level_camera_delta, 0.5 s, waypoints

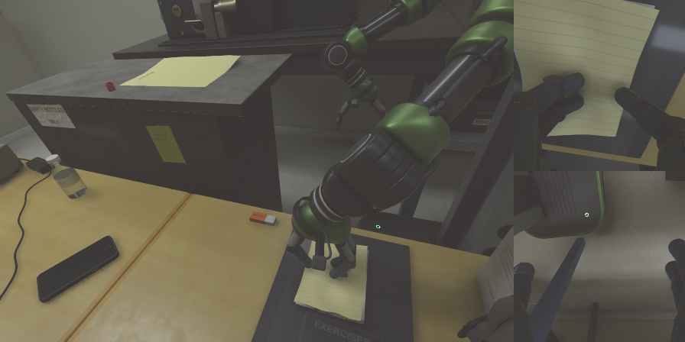R 286 424 745, 13 99 3, -90 10 43, 126, tips 0 -75 146, 12 74 147, -12 74 147. L 64 433 268, 4 100 -2, -95 4 30, 29, tips 0 24 145, 12 -23 147, -12 -22 147. Camera 1219, -8 60 79, 99 13 0

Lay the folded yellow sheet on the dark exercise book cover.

R500500500 L500474501500500500510t500507501i500494500m500494500
